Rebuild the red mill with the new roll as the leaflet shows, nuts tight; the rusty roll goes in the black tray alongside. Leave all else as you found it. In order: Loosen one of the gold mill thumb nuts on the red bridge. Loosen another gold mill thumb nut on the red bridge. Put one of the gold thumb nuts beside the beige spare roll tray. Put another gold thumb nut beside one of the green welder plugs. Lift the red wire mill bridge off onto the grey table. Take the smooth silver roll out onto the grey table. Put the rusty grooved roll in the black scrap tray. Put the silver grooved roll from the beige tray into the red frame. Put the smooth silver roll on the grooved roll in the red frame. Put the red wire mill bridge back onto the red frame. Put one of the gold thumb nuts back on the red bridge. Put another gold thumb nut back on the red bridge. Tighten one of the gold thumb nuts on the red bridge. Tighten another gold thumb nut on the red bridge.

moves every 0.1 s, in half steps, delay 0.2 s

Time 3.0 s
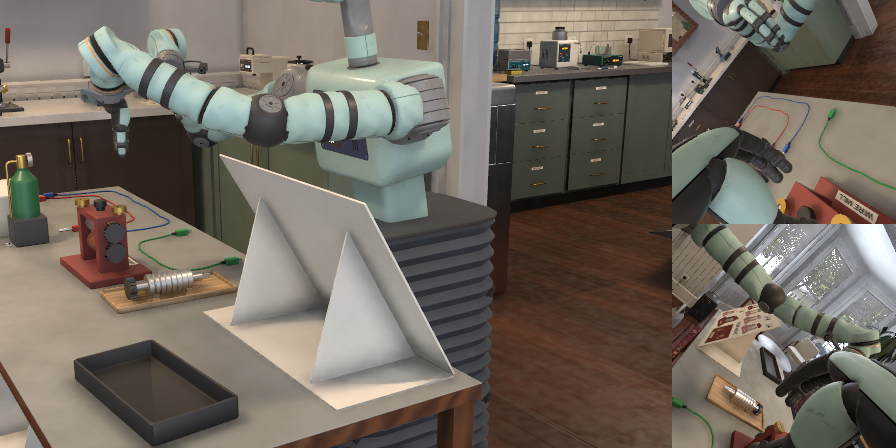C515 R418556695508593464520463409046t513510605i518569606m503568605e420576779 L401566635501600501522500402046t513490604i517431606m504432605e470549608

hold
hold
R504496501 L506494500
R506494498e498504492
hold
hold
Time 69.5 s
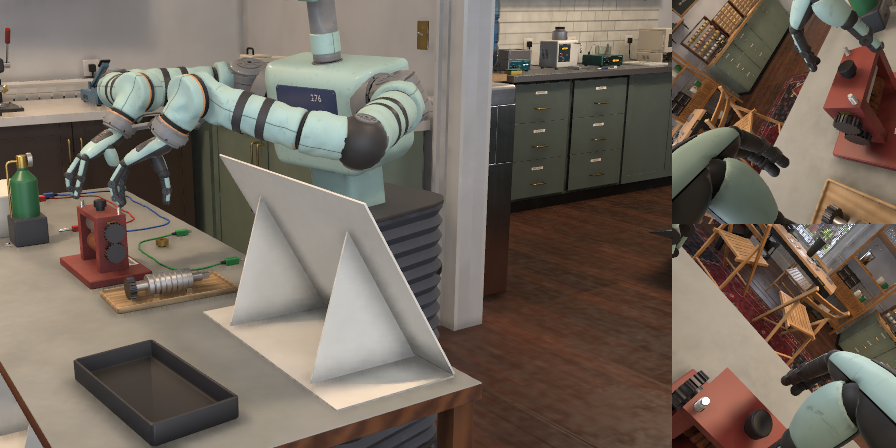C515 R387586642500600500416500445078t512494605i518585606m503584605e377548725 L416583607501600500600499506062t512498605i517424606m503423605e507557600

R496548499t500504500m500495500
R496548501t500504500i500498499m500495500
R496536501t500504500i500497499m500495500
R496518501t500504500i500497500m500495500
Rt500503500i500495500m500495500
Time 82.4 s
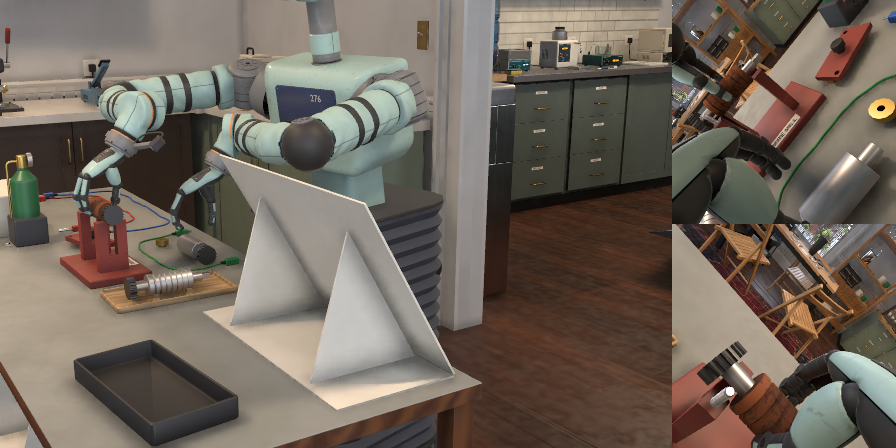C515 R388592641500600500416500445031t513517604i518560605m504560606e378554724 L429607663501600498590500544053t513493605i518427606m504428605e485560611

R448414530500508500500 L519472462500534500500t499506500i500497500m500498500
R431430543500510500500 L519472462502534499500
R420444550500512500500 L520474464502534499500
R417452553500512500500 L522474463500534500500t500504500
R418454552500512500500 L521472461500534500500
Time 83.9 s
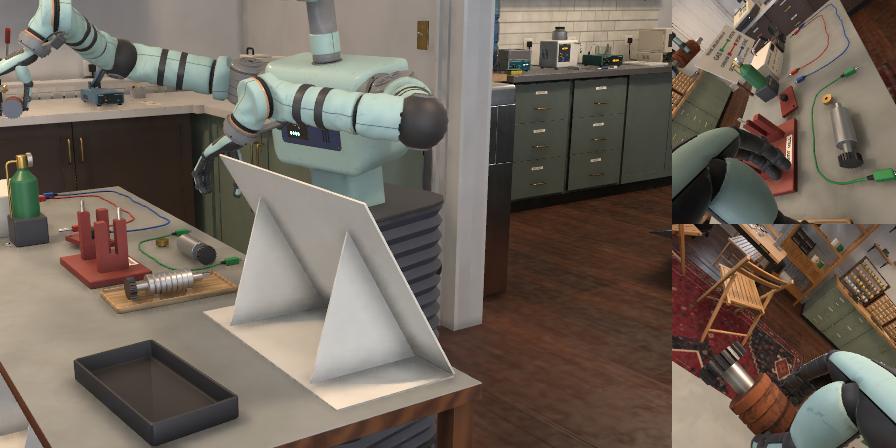C515 R339550672501600499406501467031t514516605i518560605m504560606e373532750 L446585634500600500590500456052t512493605i518428605m504428605e532548596

R498496501
B500501501
B500505508
B501514522
B502525538
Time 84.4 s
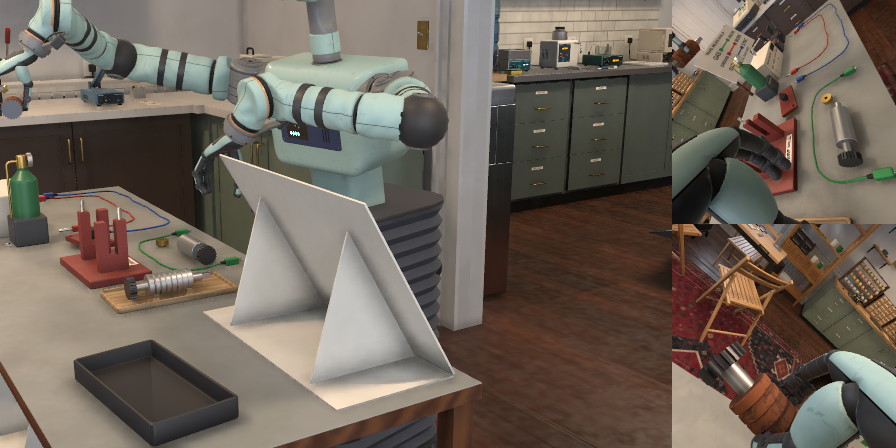C515 R339550672500600499406500467031t514516605i518560605m504560606e373533749 L447585633500600500590500457052t512493605i518428605m504428605e532548596

R505494488502500501500t502534487i499478493 B503533552
B503539562
B502544567
R495496503 B502545569
B502543566
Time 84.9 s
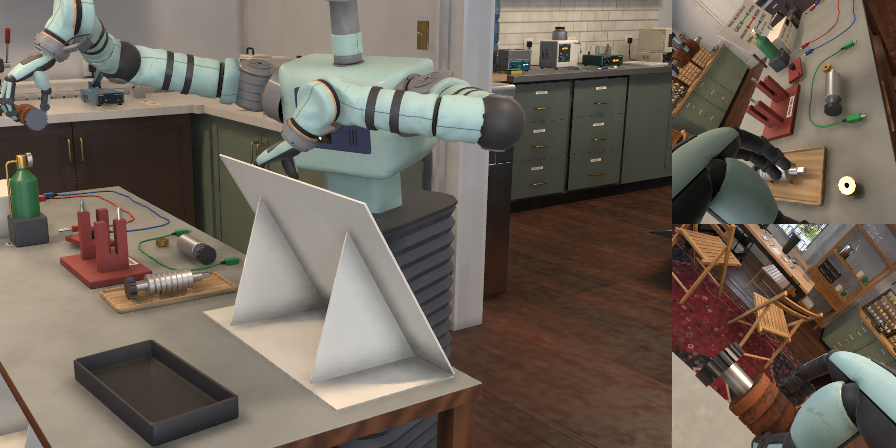C515 R364550630500600500413500450031t513517604i519560605m504560606e381532717 L476585612500600500597500474052t512493605i518428605m504428605e562548591

B502538560
B502532550
B502523536
B502513520
B502505510
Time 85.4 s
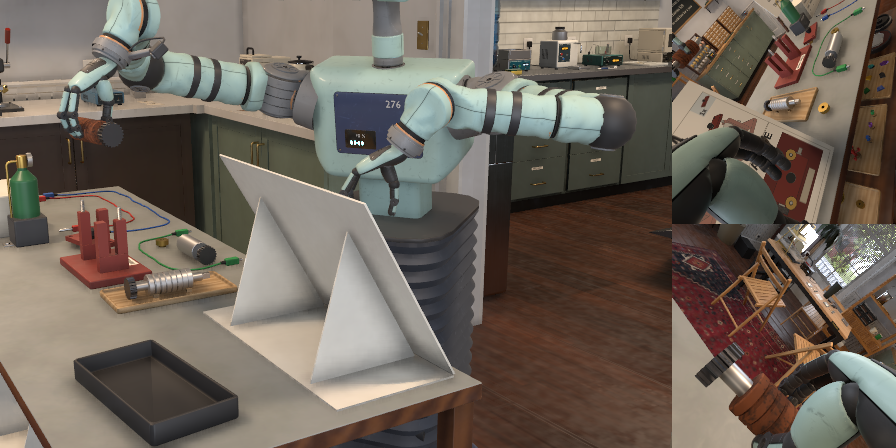C515 R400550589500600500425500433031t513516604i519560605m504561606e402532675 L514585595500600500600500495052t512493605i518428605m504428605e608548594

B506504514
B514508528
B523513542
B529516554
B534519564
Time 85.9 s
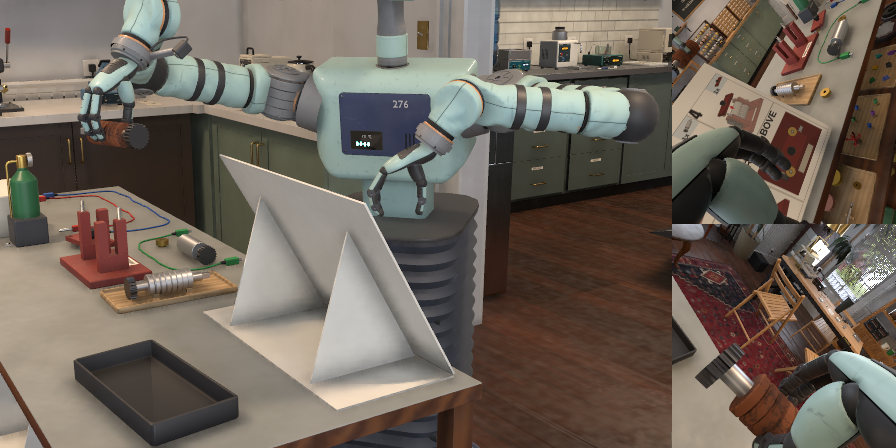C515 R415549574500600499432500426031t512517604i519560605m504561606e408532659 L528584590500600499600500504052t513493605i518428605m504428605e621548596

B536521569
R486498502 B535521569
B533520565
B529519558
B524516548
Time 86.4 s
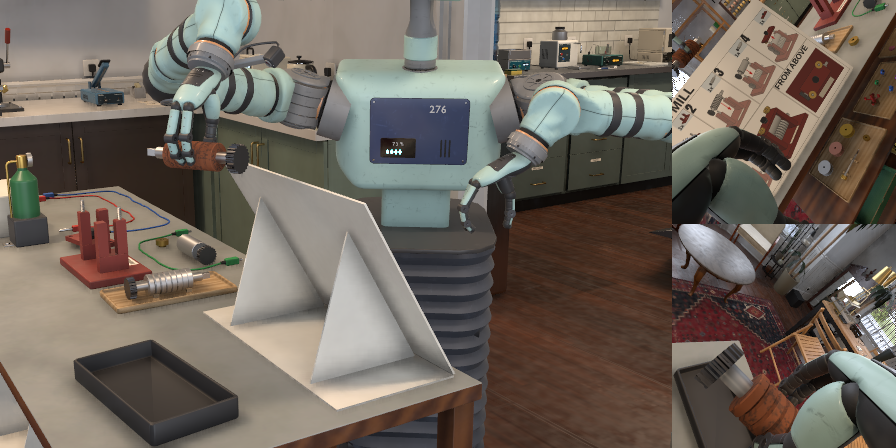C515 R456550525500600500453500412031t512517604i519560605m504561606e427533611 L562585569500600500596500529052t512493605i518428605m504428605e647548598

B518512535
B510506519
Rt504534487m500485494
hold
hold
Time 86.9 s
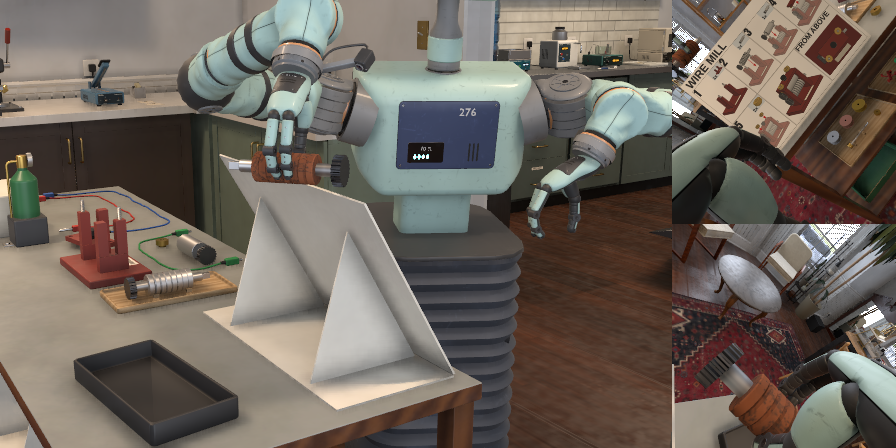C515 R484550505499600500465500406031t513517604i519560605m504561606e445532582 L583585563500600500591500541052t512493605i518428605m504428605e665548605

hold
hold
hold
hold
hold
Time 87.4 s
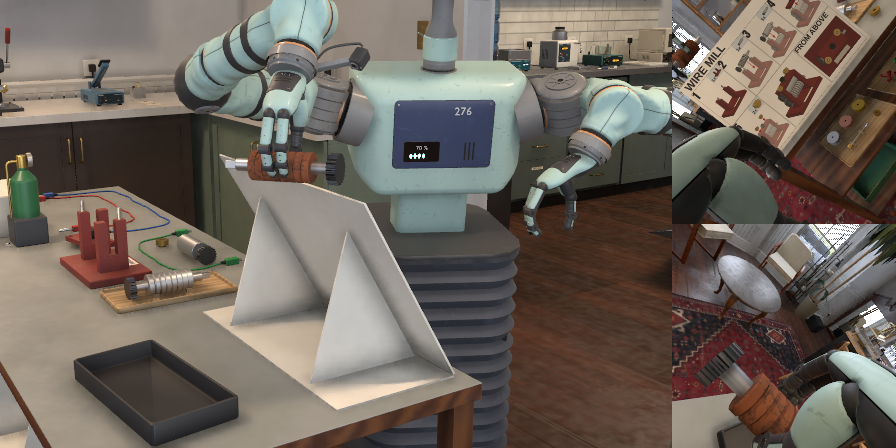C515 R483550506500600500465500406031t513516605i519560605m504560606e445533582 L581585564500600500591500541052t512493605i518428605m504428605e665548605

hold
hold
R468500498500502500500
R436504500498506501500
R414508502498508501500
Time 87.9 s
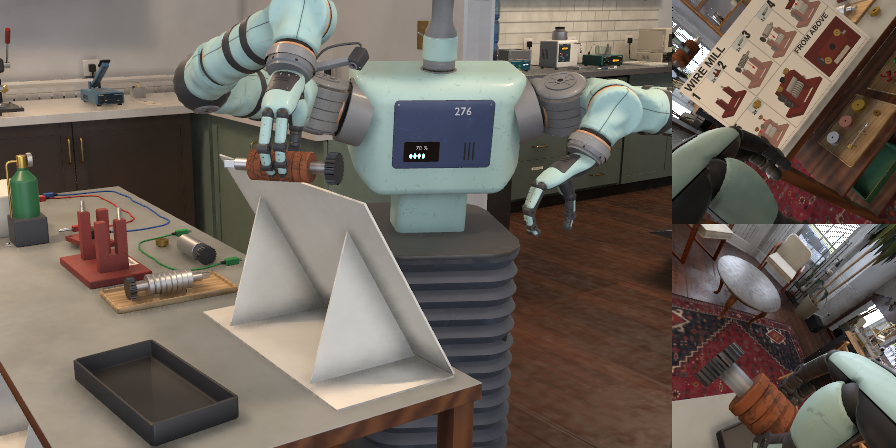C515 R482550506500600500465500406031t514516605i519560605m504560606e445533582 L581585564500600500591500541052t512493605i518428605m504428605e665548605

R402510503498508501500
R400512503498508501500
R402518503500510500500
R407530501498512501500
R416542501499510502500
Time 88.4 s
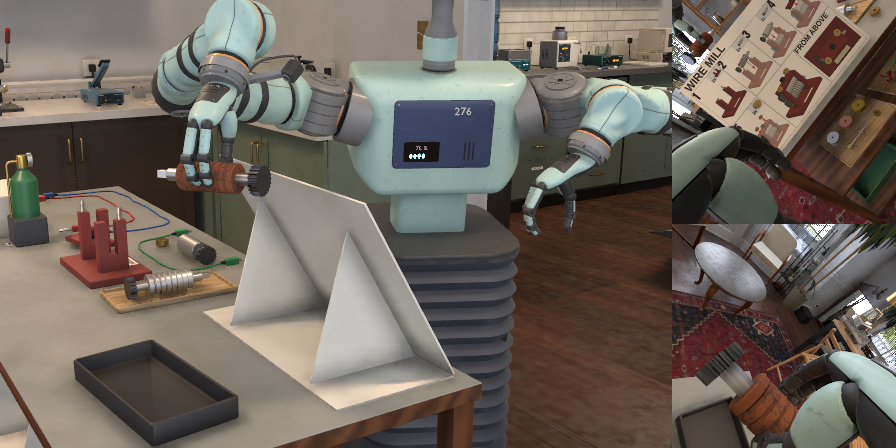C515 R457554507499600498458498409031t514516605i519560605m504560606e435535590 L581585564500600500591500541052t512493605i518428605m504428605e665548605

R426558503499510502500
R438572502498508501500
R455582501498506501500
R471590499498506501500
R485594498498506501500
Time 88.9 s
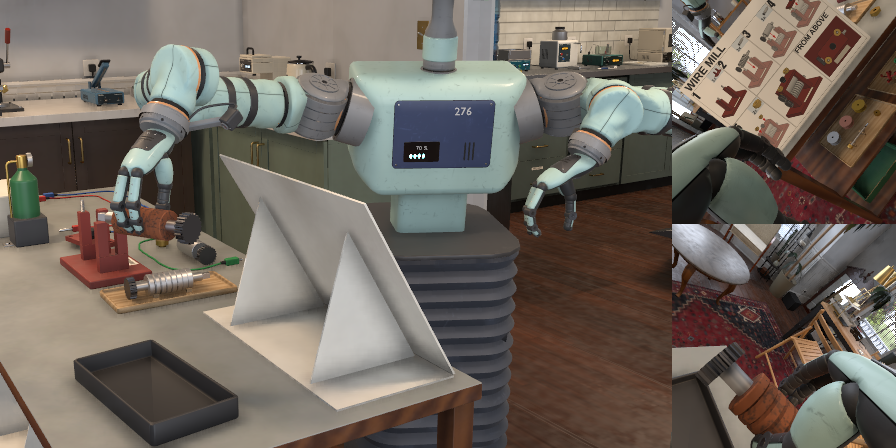C515 R437570508498600497450496414031t514516605i519560605m504560606e427540598 L581585564500600500591500541052t512493605i518428605m504428605e665548605

R493596498500506500500
R496594499500506500500
R496592499498506501500
R496584499498504501500
R498570499500504500500
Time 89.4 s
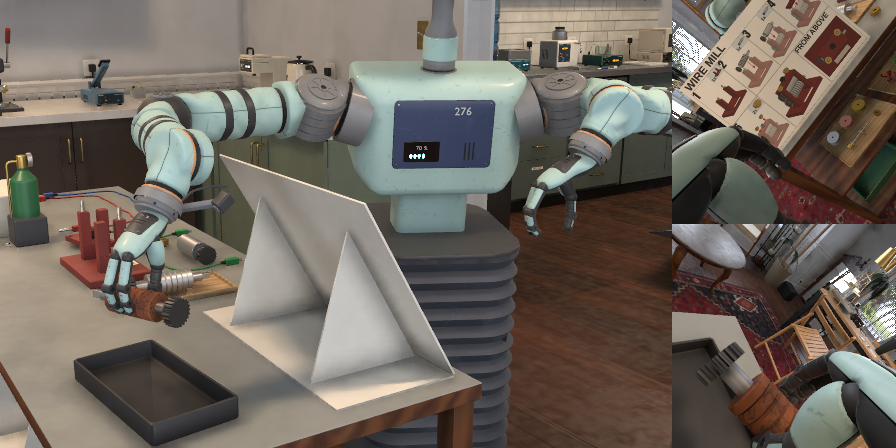C515 R434597508498600496445495417031t514516605i519560605m504560606e426550600 L581585564500600500591500541052t512493605i518428605m504428605e665548605

R498538499
R499508498
hold
hold
hold
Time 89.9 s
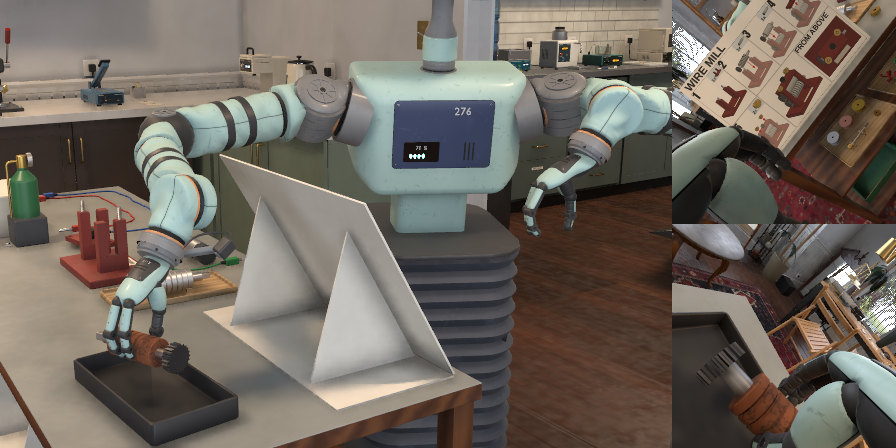C515 R434610508497600496443495418031t514516605i519560605m504560606e427556599 L581585564500600500591500541052t512493605i518428605m504428605e665548605

hold
hold
R499496496
hold
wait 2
R501514496500498500500
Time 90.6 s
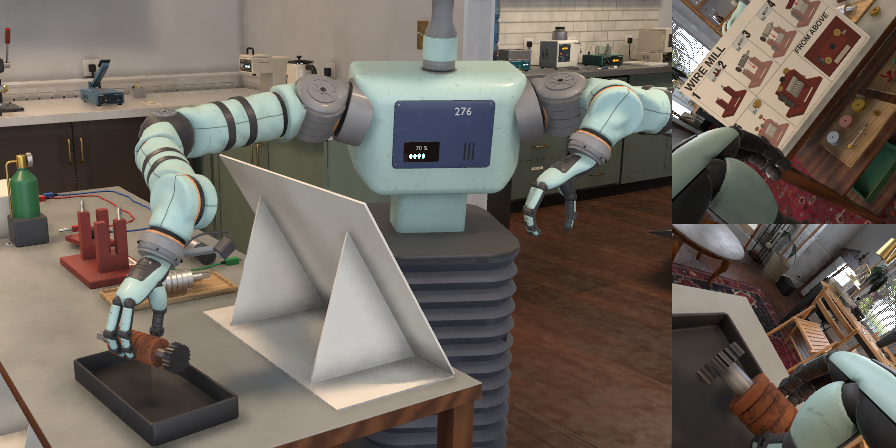C515 R434610508497600496443495418031t514516605i519560605m504560606e427557599 L581585564500600500591500541052t512493605i518428605m504428605e665548605

R502532493501498502500
R501538496
R499532496e501504498
R499522498
R498512499
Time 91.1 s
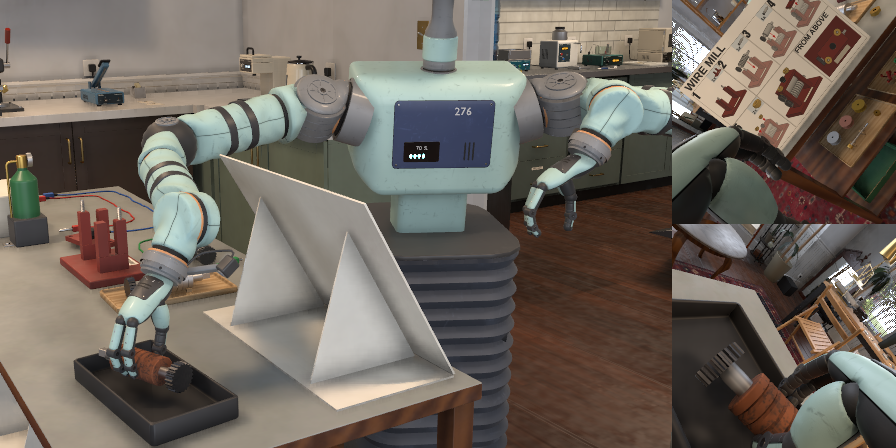C515 R435617508496600496444495418031t514516605i519560605m504560606e428560598 L581585564500600500591500541052t512493605i518428605m504428605e665548605

R498504499
hold
hold
R497504497t502519496i499488497m500493498
Rt499500500i500499500m500499500
R499502498502500499500t500499500i500501500m500501500
